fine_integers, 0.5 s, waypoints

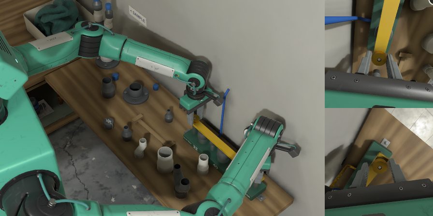R 754 -132 864, 0 1 -100, -57 -82 -1, 47. L 696 166 864, 0 -1 -100, -97 -22 1, 33. Base. Camera 49 -854 2190, 31 61 -73, 89 -46 -1
75436,-13180,86420,-29855,9442,-7,4665,69616,16571,86362,24503,-19521,44,3308,0,0,0

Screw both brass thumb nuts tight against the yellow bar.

75478,-13240,86390,-22794,21468,12,5,69554,16578,86421,13773,-28182,156,8,-7,-66,-7
